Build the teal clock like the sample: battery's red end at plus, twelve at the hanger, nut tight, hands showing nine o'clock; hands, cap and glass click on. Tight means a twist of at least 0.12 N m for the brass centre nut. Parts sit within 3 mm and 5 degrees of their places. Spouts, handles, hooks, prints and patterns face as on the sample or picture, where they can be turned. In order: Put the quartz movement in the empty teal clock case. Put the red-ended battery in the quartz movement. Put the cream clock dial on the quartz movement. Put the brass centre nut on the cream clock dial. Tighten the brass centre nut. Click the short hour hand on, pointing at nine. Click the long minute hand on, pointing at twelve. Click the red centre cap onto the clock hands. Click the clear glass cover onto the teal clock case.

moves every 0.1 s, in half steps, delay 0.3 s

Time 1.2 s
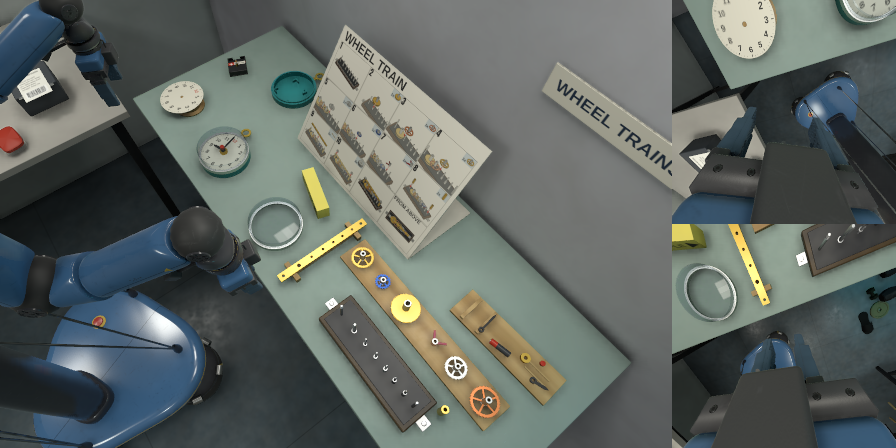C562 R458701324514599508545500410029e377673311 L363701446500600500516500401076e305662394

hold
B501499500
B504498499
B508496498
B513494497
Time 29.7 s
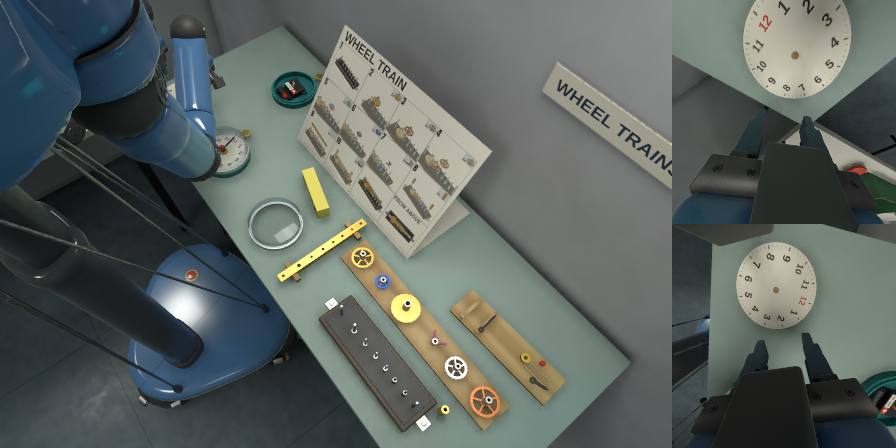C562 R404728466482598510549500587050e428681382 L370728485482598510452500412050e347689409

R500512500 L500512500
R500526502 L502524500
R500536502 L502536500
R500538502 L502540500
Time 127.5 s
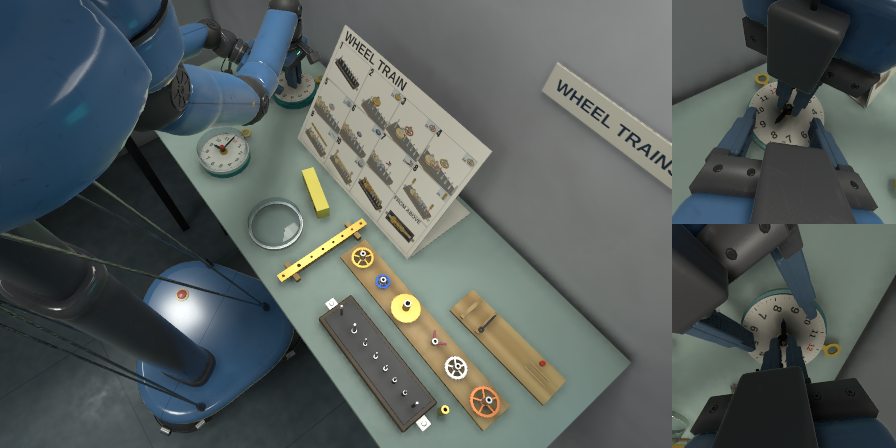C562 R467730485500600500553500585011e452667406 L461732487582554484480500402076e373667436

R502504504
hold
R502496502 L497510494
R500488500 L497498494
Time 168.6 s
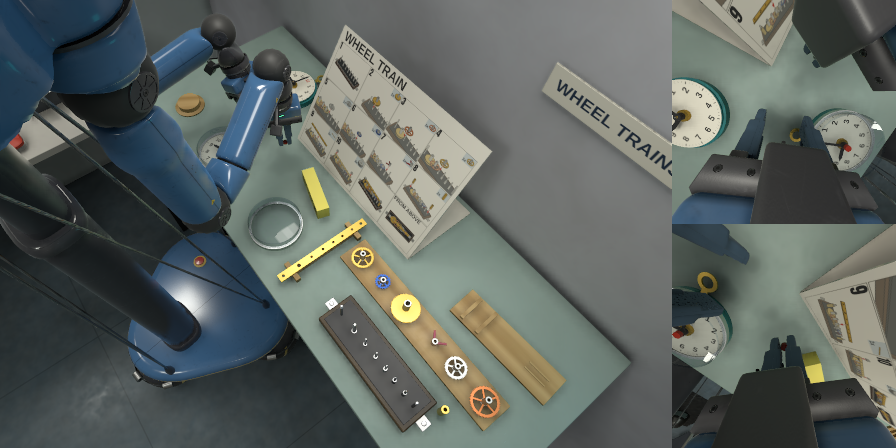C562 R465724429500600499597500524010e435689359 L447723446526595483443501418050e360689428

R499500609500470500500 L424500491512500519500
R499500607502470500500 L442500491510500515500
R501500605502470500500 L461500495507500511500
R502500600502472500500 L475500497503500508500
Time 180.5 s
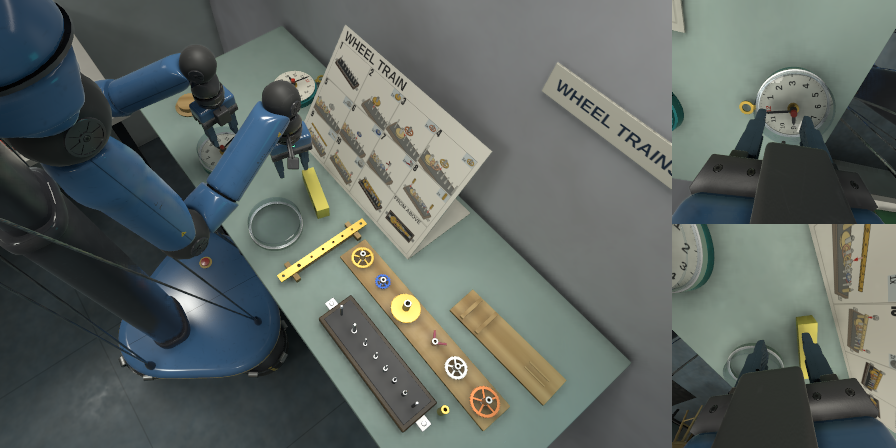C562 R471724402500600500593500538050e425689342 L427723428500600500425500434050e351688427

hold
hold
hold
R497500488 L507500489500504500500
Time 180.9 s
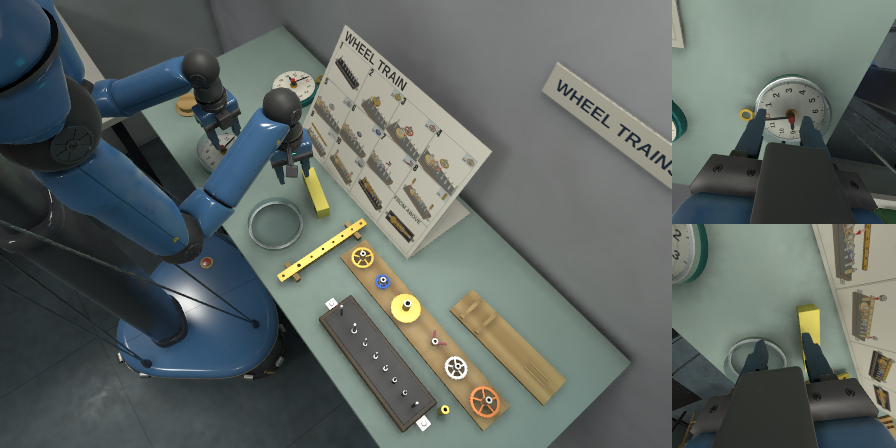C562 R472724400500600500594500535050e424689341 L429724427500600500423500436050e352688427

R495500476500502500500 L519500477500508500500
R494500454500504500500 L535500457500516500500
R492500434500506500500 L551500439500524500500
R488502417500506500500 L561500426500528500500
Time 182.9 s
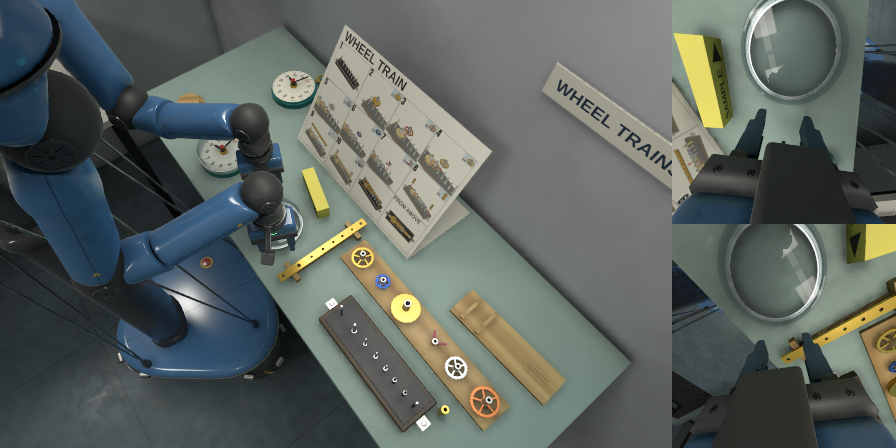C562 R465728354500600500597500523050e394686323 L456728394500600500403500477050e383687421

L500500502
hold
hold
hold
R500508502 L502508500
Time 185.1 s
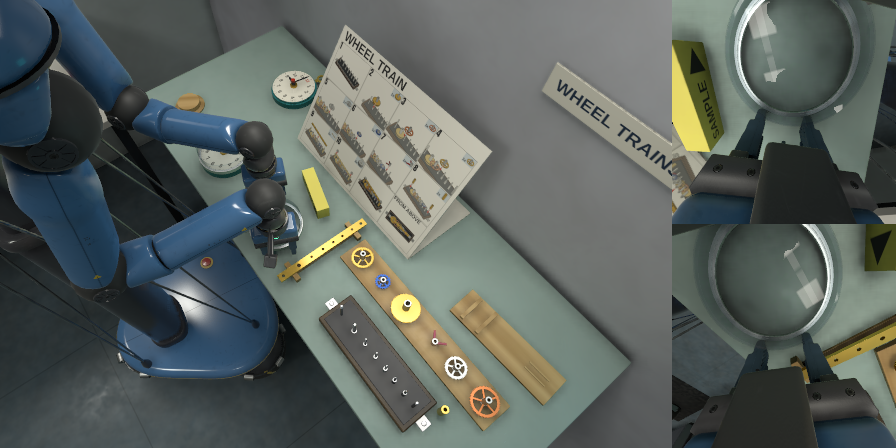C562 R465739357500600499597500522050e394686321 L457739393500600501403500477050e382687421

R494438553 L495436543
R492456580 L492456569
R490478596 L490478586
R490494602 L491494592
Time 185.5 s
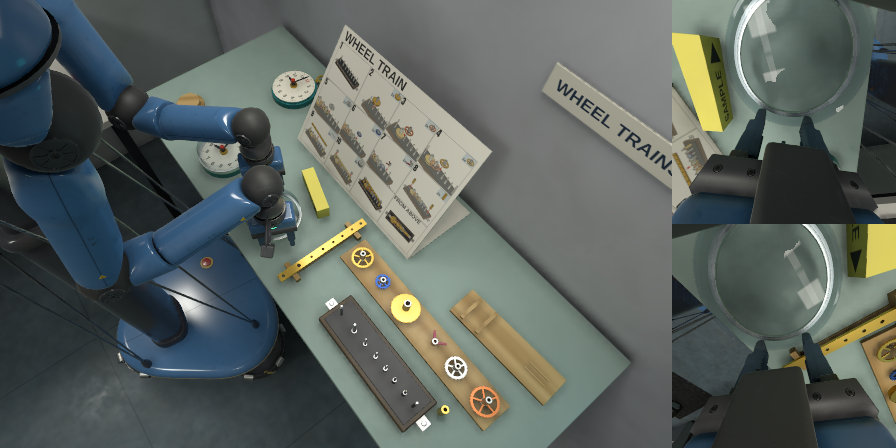C562 R465728359500600499598500522050e397686321 L456728395500600501403501477050e383687421

R489500604 L489500594
R489500604 L489500594
R488500602 L489500592
R488500602 L489500592
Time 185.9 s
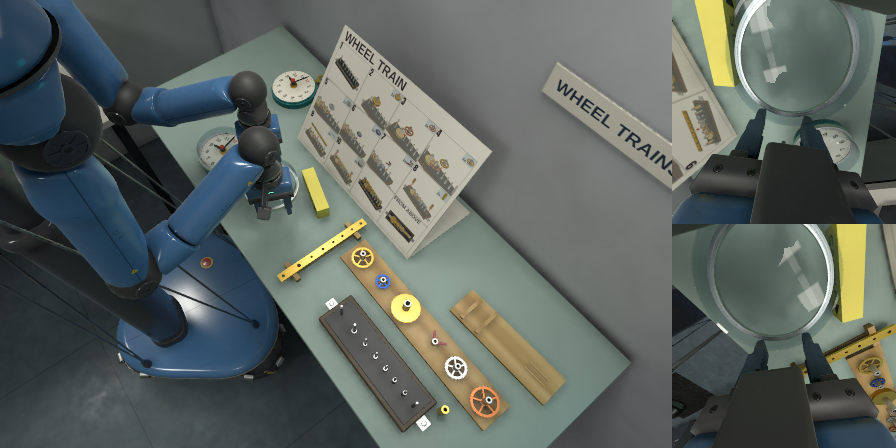C562 R463723377500600498598500522050e409689325 L454723413500600501403501477050e379688425

R489500604 L489502594
R491498604 L489502594
R491498604 L489500594
R489500604 L489500594
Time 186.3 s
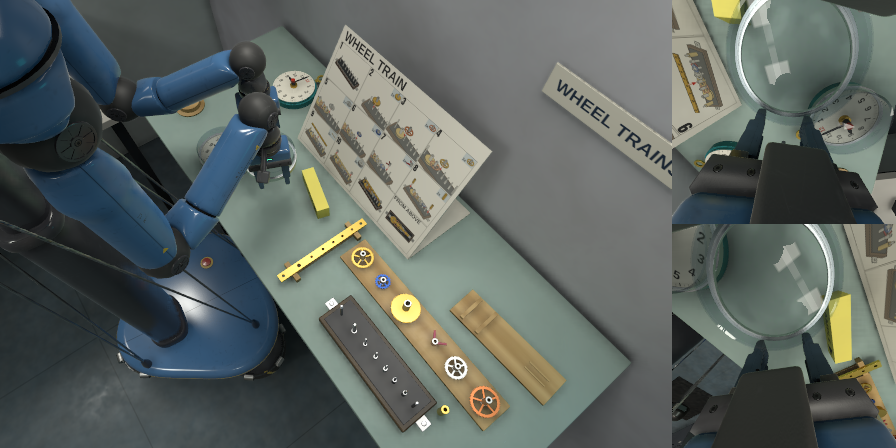C562 R460724398500600498598500522050e419689336 L452723434500600501403501477050e376689428

R488500602 L487502592
R490498602 L489502592
R497496603 L497500593
R507496604 L505498594
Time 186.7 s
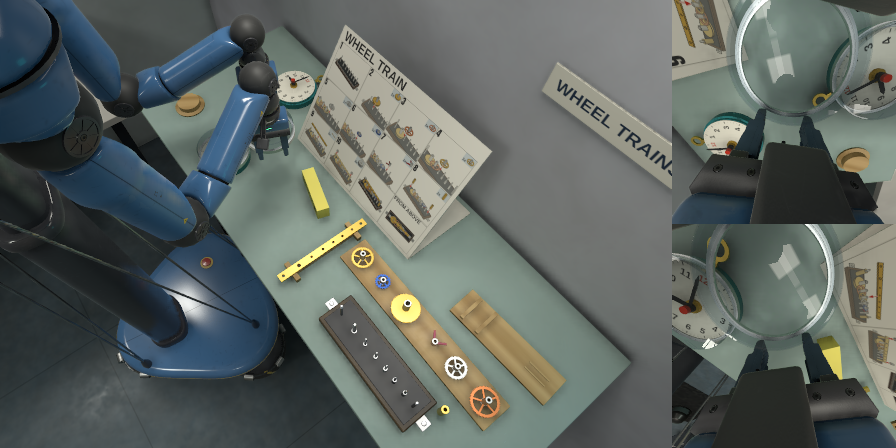C562 R458724420500600498597501522050e425687351 L450724455500600501403501477050e377688431

R522494600 L521496588
R538492594 L536494584
R545490591 L544494581
R547490587 L546494577
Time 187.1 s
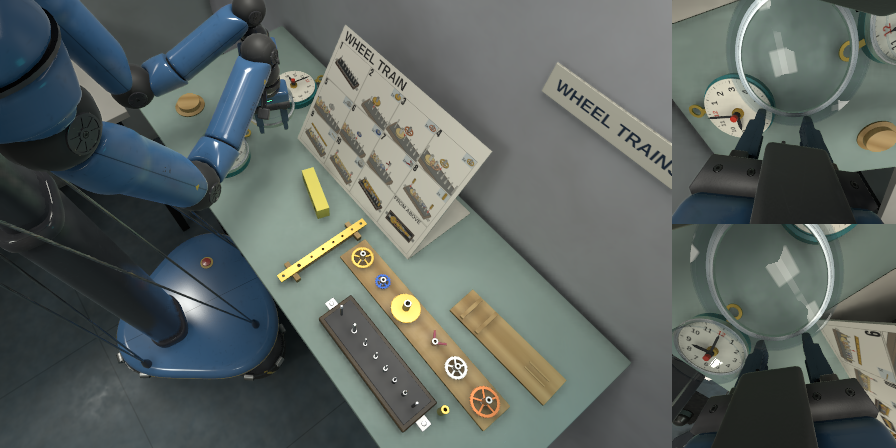C562 R457725441500600498597501522050e430681368 L449724476501600501403501477050e382687437

R539494576 L538496566
R530498561 L528502551
R517506536 L516510528
R506510517 L505514507
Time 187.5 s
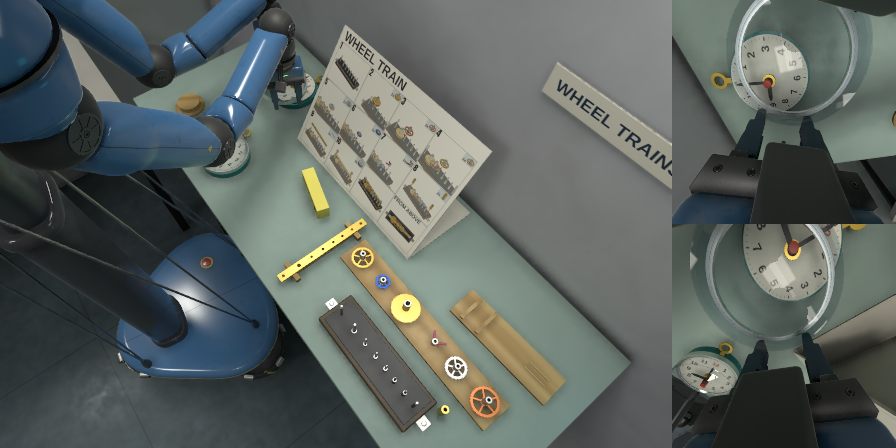C562 R466724459500600498597501522050e438670386 L458723495500600501403500477050e394682449

R503508506
L499502494
hold
hold
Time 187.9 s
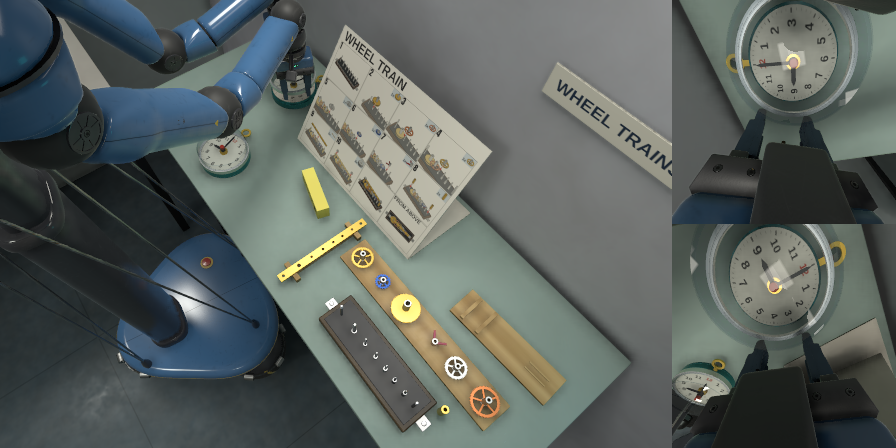C562 R470726467500600498597501523050e441662394 L462725503500600501403501477050e399678454

R501504506 L502508498
R501512506 L502516498
R501520506 L500524496
R501526506 L500528496
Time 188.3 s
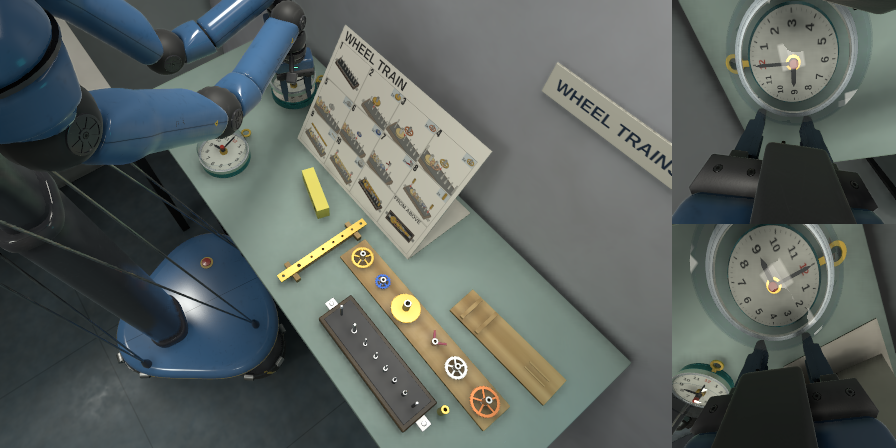C562 R470726467500600499597501523050e441662394 L462725503501600501403501477050e399678454

R500520504 L500524496
R500514504 L500518496
R500510504 L500514496
R500508504 L499510494
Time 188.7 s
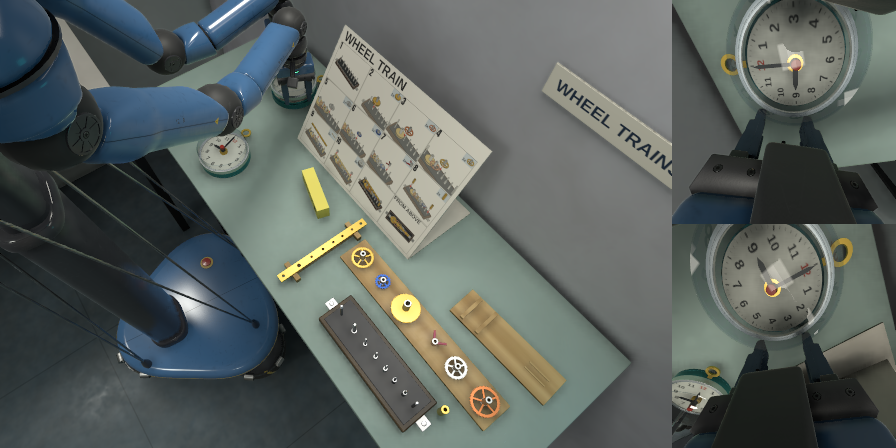C562 R470731467500600498597501523050e442661395 L462730503501600501403501477050e399678454

hold
L500502496
hold
hold
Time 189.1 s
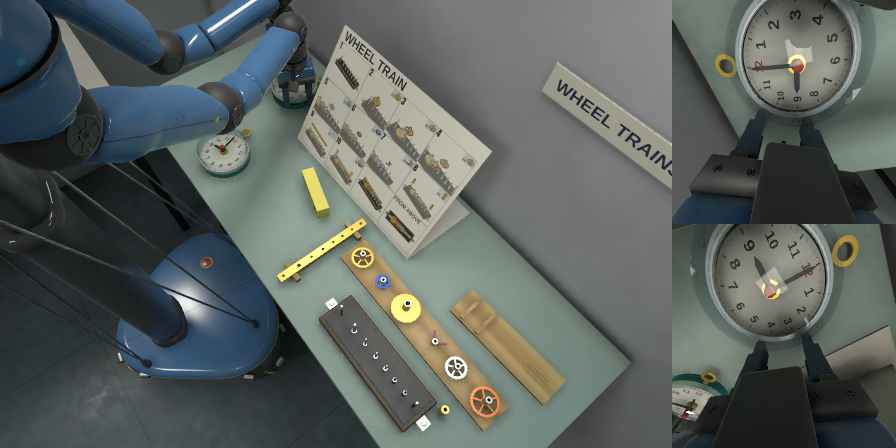C562 R470734467500600499597501523050e442660395 L462733503501600501403501477050e399678454

R500496500 L498498500
R501492494 L497496506
R503484492 L497484508
R501472494 L499470504
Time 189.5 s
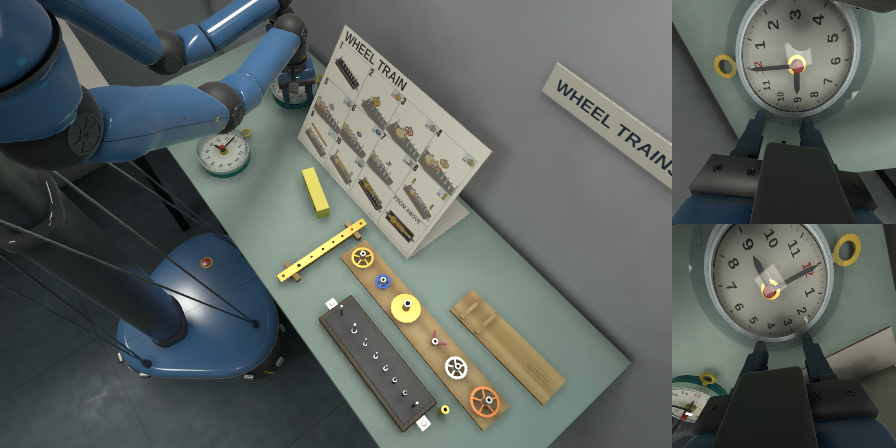C562 R470734467500600499597501523050e442660395 L462733503501600501403501477050e399679454

R500468498 L500466500
R500470504 L500470496
R498482514 L502482486
R494494521 L505494477
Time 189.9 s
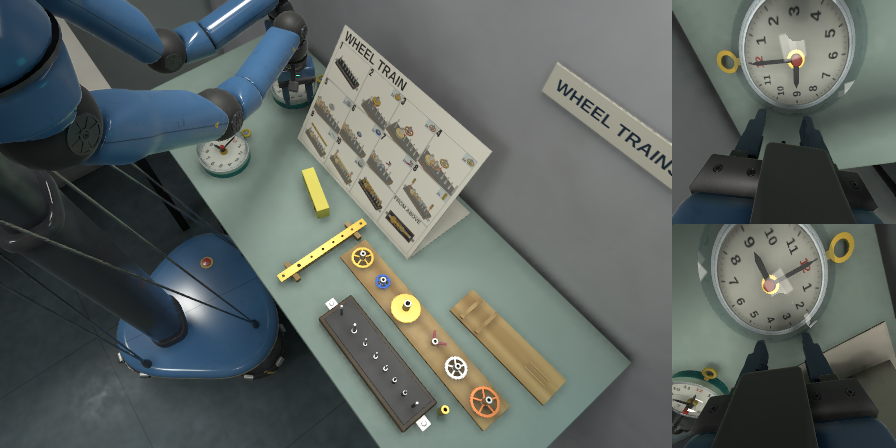C562 R471731466500600500597500523050e441663393 L462730504501600500403501477050e399678455

R494502519 L504502479
R496504515 L502506486
R497508508 L503508492
R500506502 L502506498
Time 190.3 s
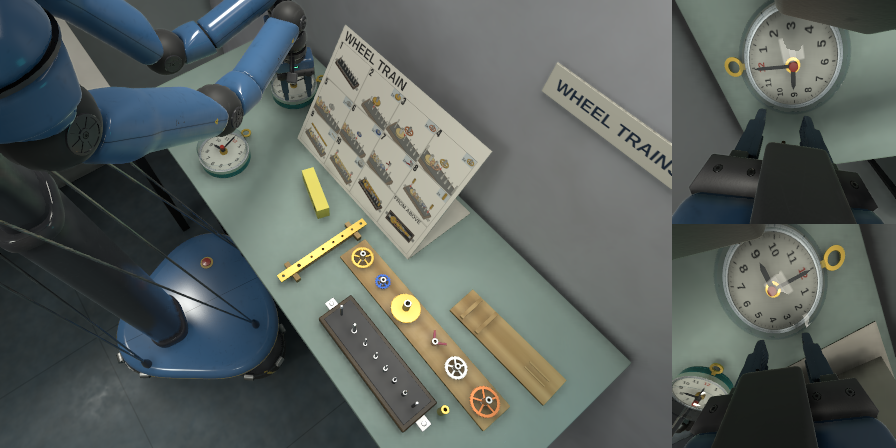C562 R470727469500600500597500522050e441661395 L462726502501600500403501477050e399678453

hold
L498500500
hold
hold
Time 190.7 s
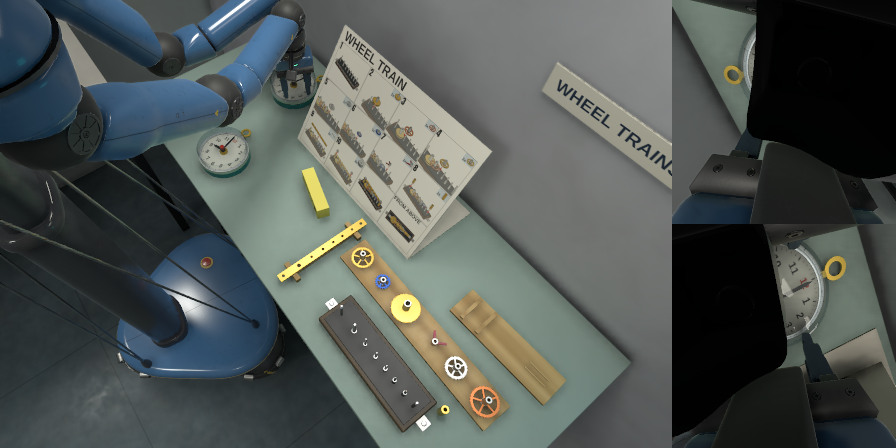C562 R470728471500600500597500523050e442658397 L463727500501600500403501477050e399679452

R500506500 L500504500
R500512500 L500508500
R500514498 L500510500
R500518498 L502514500
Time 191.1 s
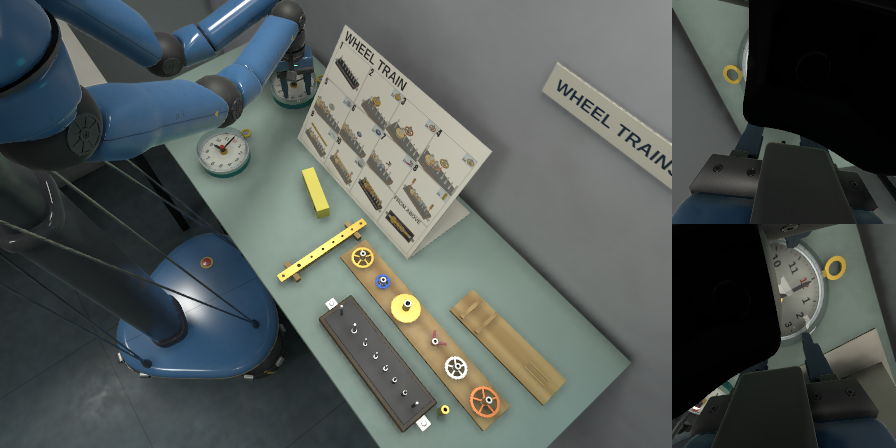C562 R470728471500600500597500523050e442658397 L463728500501600500403501477050e399679452

hold
hold
R500508498 L502502500
R500498498 L500492500
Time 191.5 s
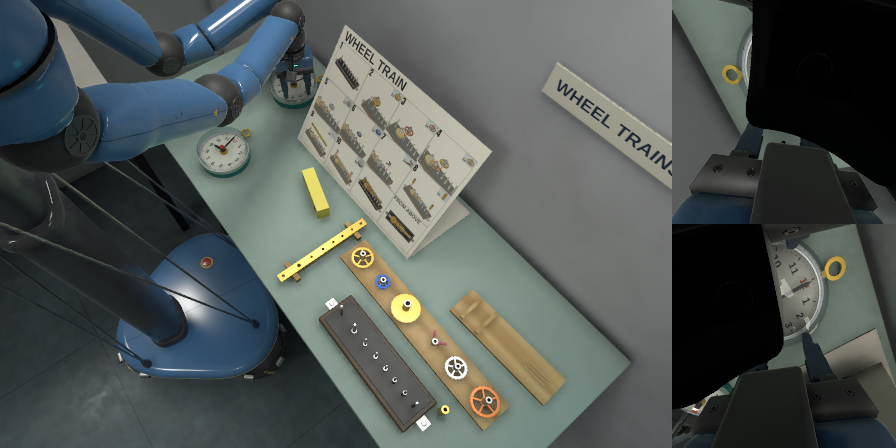C562 R470728471500600501597500523050e442658397 L463728500500600501403501478050e399679453

R501494492 L499490508
R502492484 L498490514
R503494477 L494494519
R503502475 L492500519
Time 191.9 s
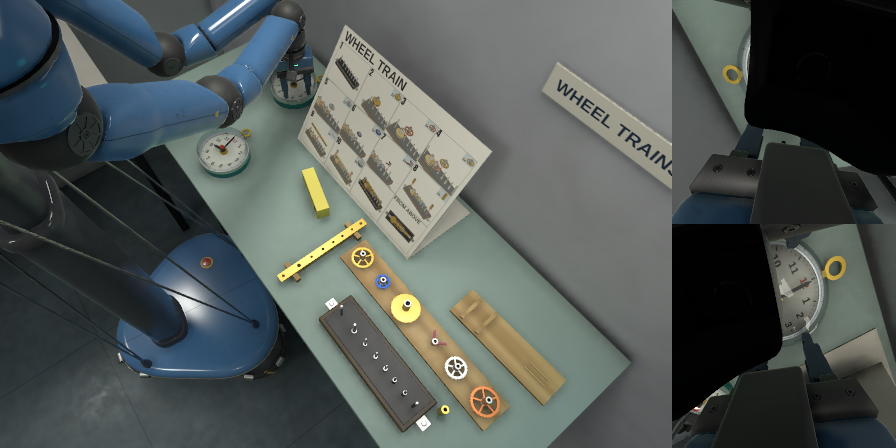C562 R470728471500600500597500523050e442658397 L463727500500600500403500478050e399679453

R502516486 L497516512
R502528498 L500528504
R501524510 L503524494
R498512514 L503512488
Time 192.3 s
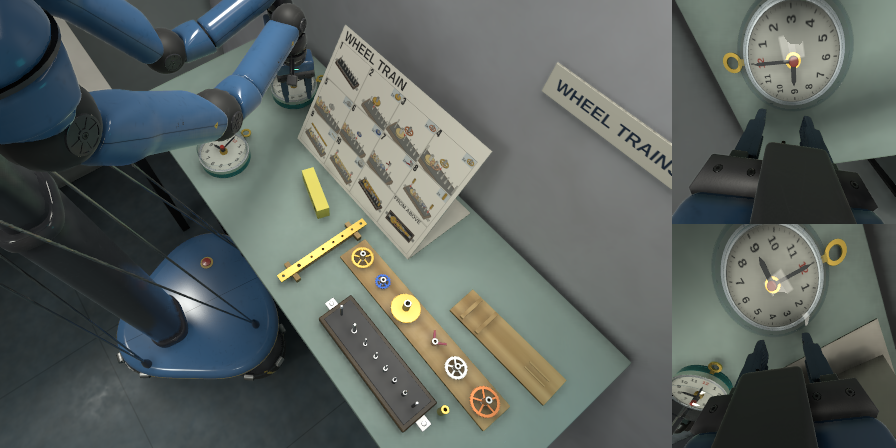C562 R470728466500600500597500523050e441663393 L461727504501600500403501477050e399678454

R495498509 L503500490
R499492504 L499492494
hold
hold
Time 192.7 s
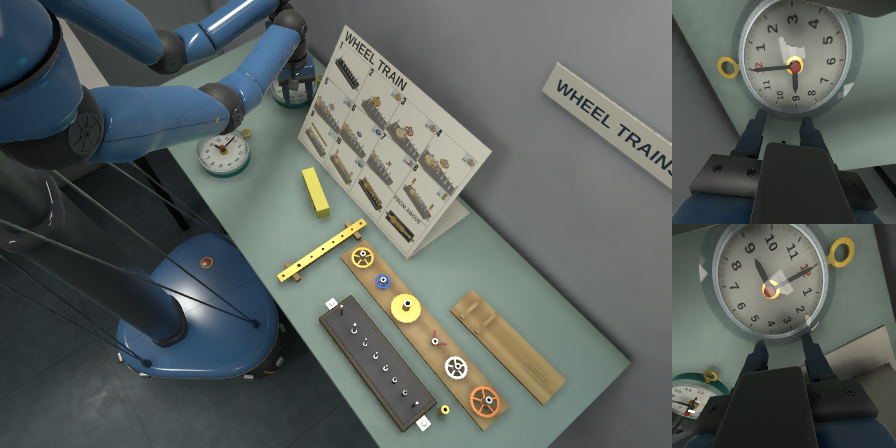C562 R470732468500600499597501523050e442661395 L462731503501600500403501477050e399678454

R500496504
hold
hold
R499498504 L500502496
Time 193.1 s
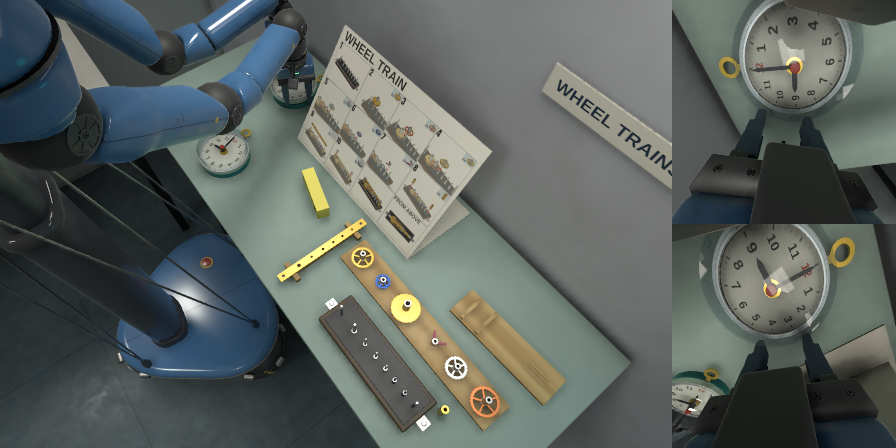C562 R470731468500600499597501523050e442661395 L462730503501600501403501477050e399679454

R499500504 L500504498
R502500498 L499502504
R503494492 L497496508
R503480490 L497480508
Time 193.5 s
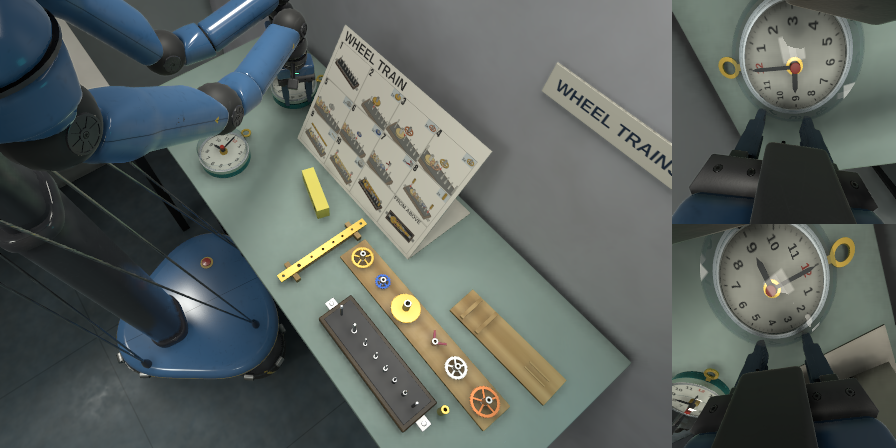C562 R470732468500600499597500523050e442661395 L462731503501600501403501477050e399679454

R500470496 L498468502
R497478510 L501476488
R494490521 L505490477
R494500521 L506502479
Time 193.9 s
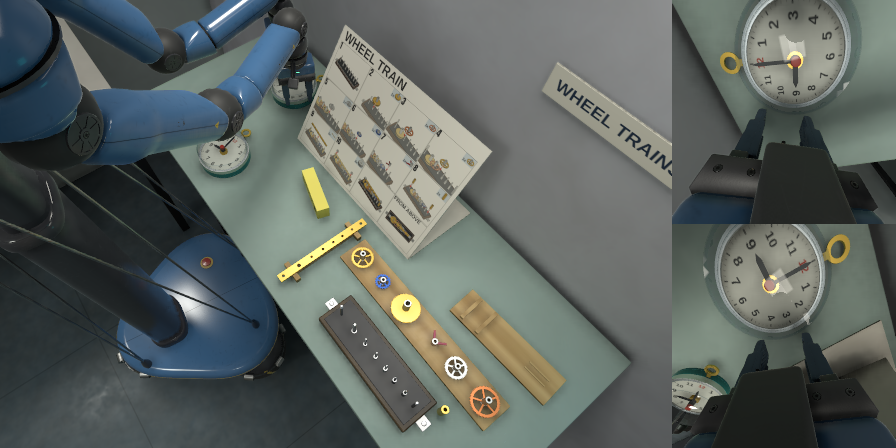C562 R471729467500600500597500523050e441663393 L462728504501600500403501477050e399678454

R496506517 L504506485
R497508508 L501508492
R498504502 L500506498
hold
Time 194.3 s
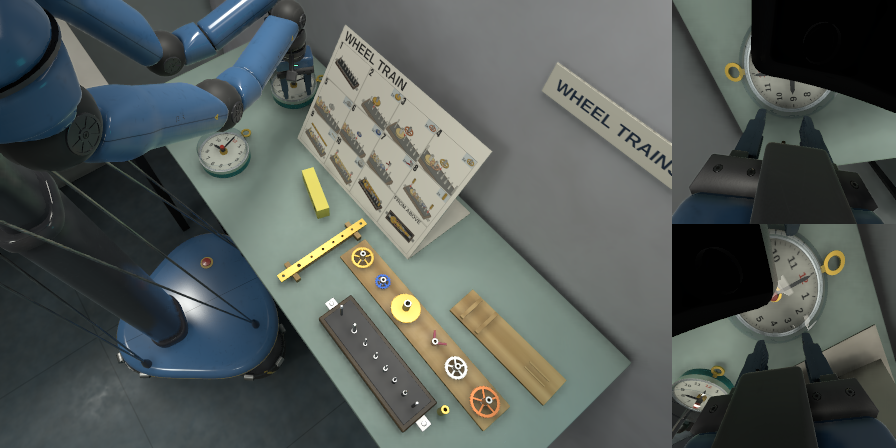C562 R470727470500600499597500522050e442659396 L463727500501600500403501477050e399679453

hold
hold
R500510498 L500506500
R500516498 L500512500
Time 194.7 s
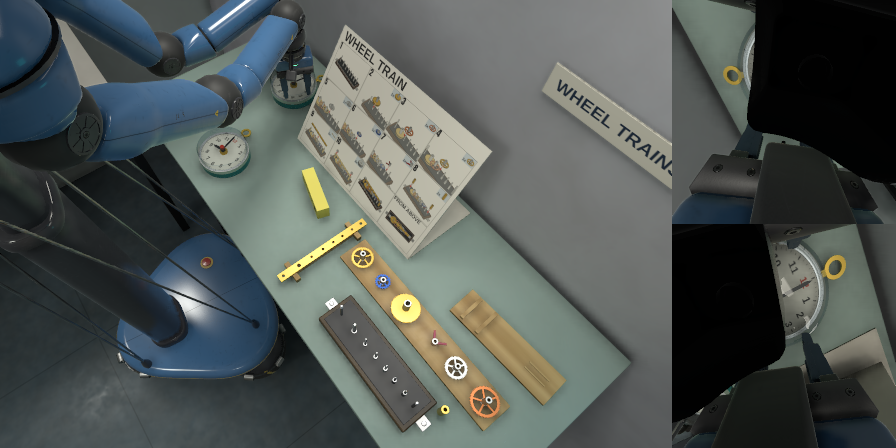C562 R470728471500600500597500522050e442658397 L463728500501600500403501477050e399679452

R500522498 L500518498
R500526498 L500522500
R500526498 L500522500
R500526498
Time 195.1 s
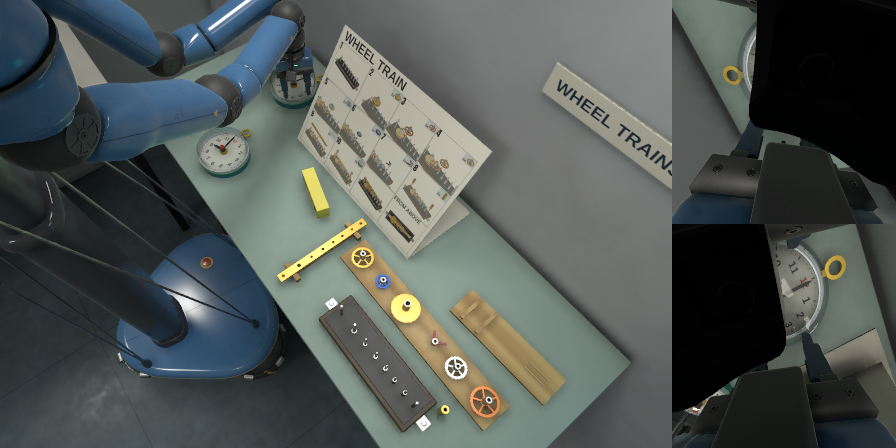C562 R470728471500600500597500522050e442658397 L463728500501600501403501477049e399679453

hold
hold
R500510498 L500506498
R500496498 L500492500
R501492490 L497488506
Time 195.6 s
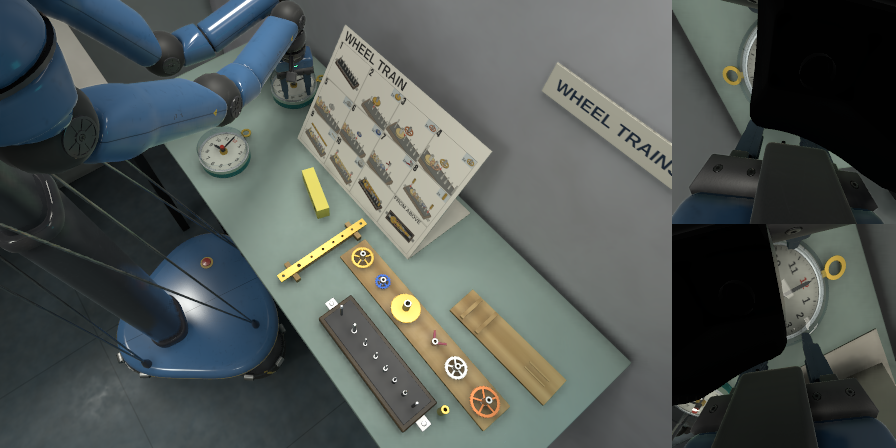C562 R470728471500600501597500523050e442657398 L463728500500600501403501478049e399678453

R502490482 L496486515
R503492475 L494492517
R503500475 L494500519
R504518487 L496516515
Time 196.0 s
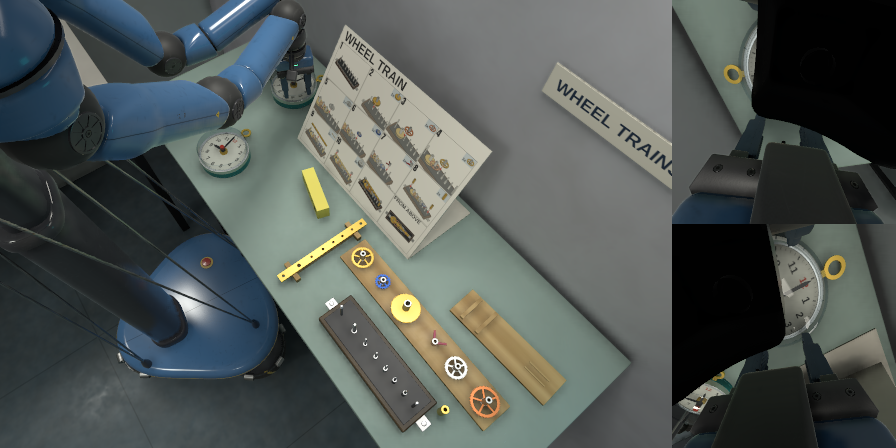C562 R470728471500600499597500523050e442660396 L463727501500600500403500478050e399679453

R502530500 L500530504
R499524510 L503526494
R496512515 L503512488
R497500508 L501500490
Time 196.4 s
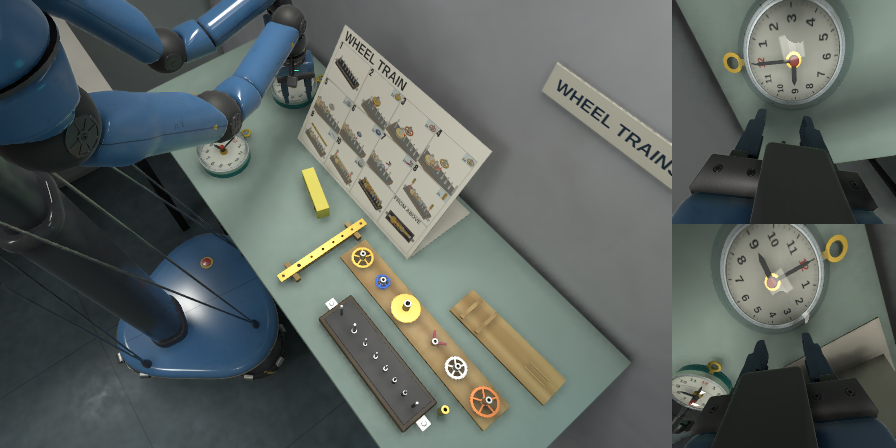C562 R470728466500600500597500523050e441663392 L461727504501600500403501477050e399678455

R498492502 L499492494
hold
hold
hold
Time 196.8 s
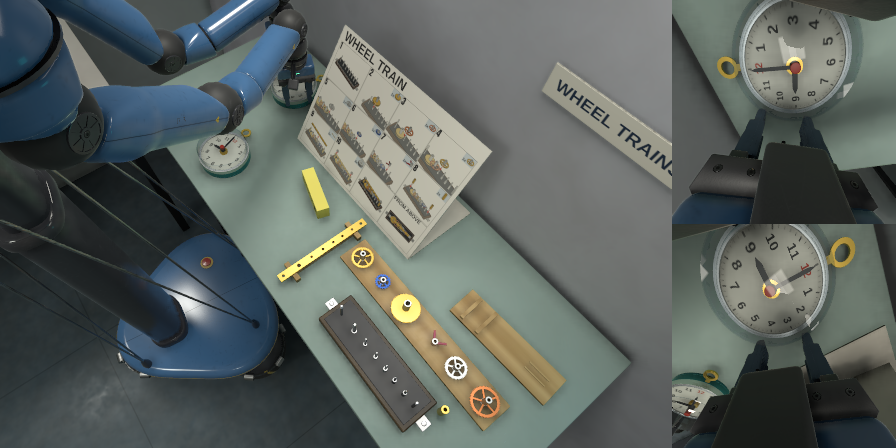C562 R470732468500600499597501523050e442661395 L462731503501600501403501477050e399679454

R501498506 L500502496
R500502504 L500504498
R500500498 L498504502
R501498490 L497500508
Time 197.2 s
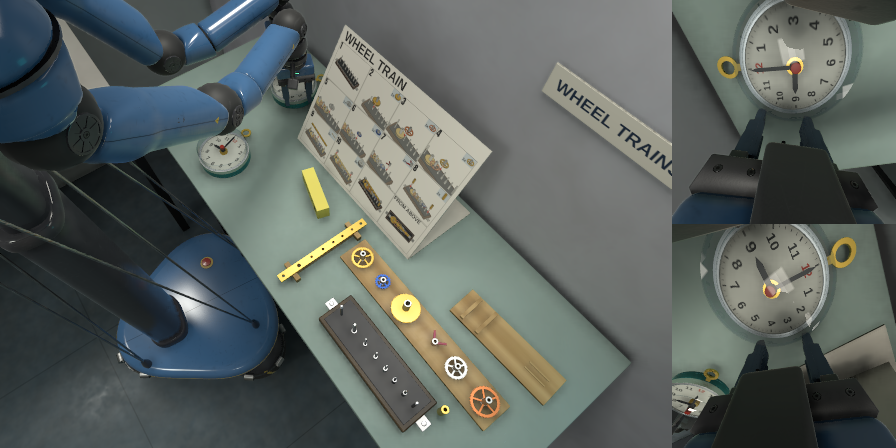C562 R470732468500600499597500523050e442661395 L462731503500600501403501477050e399679454

R503492490 L496492515
R503484492500500500520 L496482517500500500520
R503470490 L493468527
R503456488 L490456537
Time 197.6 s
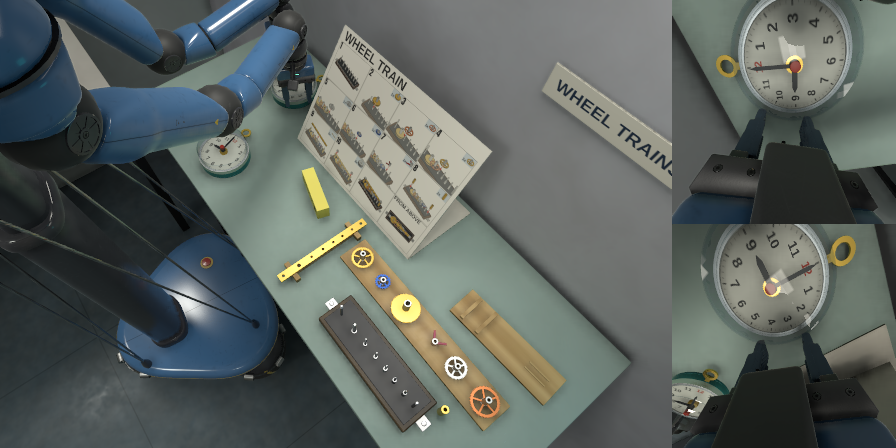C562 R470732467500600499597500523050e441662394 L462731504500600500403501477050e399678454

R503454488 L490454537
R501462488 L492460531
R501474492 L494472521
R501484496 L497484512
